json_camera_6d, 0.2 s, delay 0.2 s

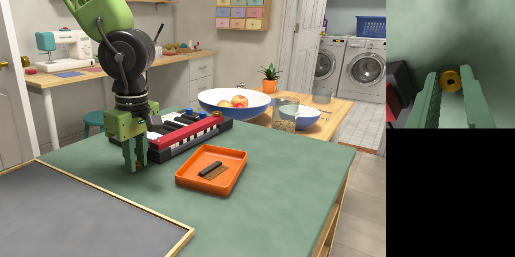R -122 86 630, -1 93 37, -57 30 -76, 23. Camera 1158, 1 -93 -37
{"arm": {"position": [-0.122, 0.086, 0.630], "rotation": [0.819, 0.219, -0.530, -0.574, 0.298, -0.763], "gripper": 0.023}}

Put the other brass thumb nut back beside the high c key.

{"arm": {"position": [-0.117, 0.045, 0.618], "rotation": [0.977, 0.086, -0.195, -0.213, 0.361, -0.908], "gripper": 0.015}}
